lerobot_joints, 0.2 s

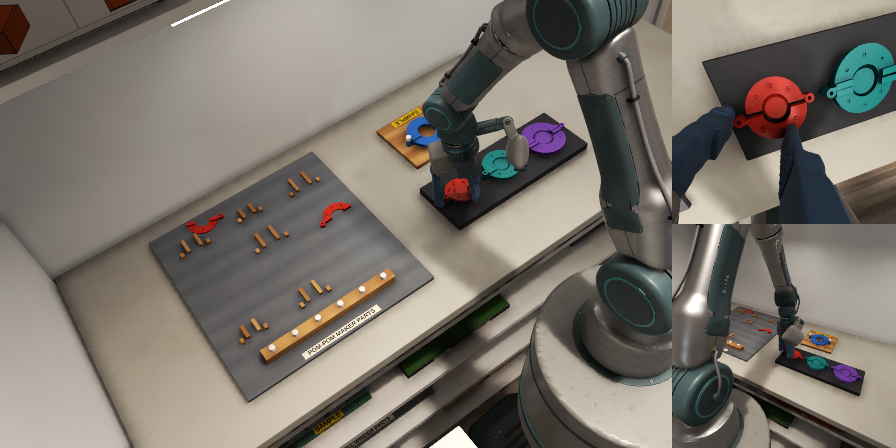R joints 1 26 124 -15 37 -134, 438 -49 51, -11 -15 -98, -57 -80 19, 55. Torso joints 145. Base. Camera -142 602 1074, 54 -30 -78, -60 -79 -11
{"j1.pos": 1.3, "j2.pos": 25.7, "j3.pos": 124.1, "j4.pos": -15.0, "j5.pos": 37.4, "j6.pos": -133.5, "grip.pos": 61, "t1.pos": 145.4, "forward.pos": 0.0, "left.pos": 0.0, "turn_left.pos": 0.0}

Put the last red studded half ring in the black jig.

{"j1.pos": 1.4, "j2.pos": 26.4, "j3.pos": 124.0, "j4.pos": -15.2, "j5.pos": 36.9, "j6.pos": -133.3, "grip.pos": 57, "t1.pos": 145.4, "forward.pos": -0.1, "left.pos": 0.0, "turn_left.pos": 0.0}
